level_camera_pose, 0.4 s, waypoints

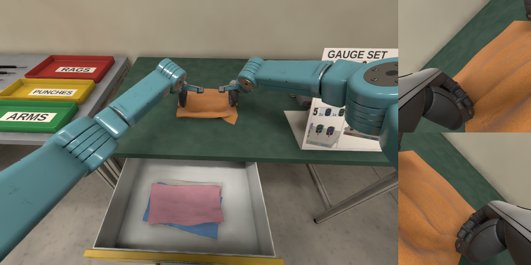R 136 447 548, 0 100 1, -1 -1 100, 2, tips 17 42 121, 21 58 123, 4 61 123. L -66 447 545, 0 100 1, 1 1 -100, 0, tips 16 -42 121, 20 -56 124, 4 -58 124. Base. Head 0 49. Camera 1310, 0 75 66, 100 0 0
R534612387500600501499499600002t500500500i500500500m500500500 L484612386500600501501501400000t500500500i500500500m500500500 B500500500 E500500

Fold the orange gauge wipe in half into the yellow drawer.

R534612387500600502500498600000t500502501i500498501m500498501 L483612386500600501501501400007t499507503i500499501m500499501
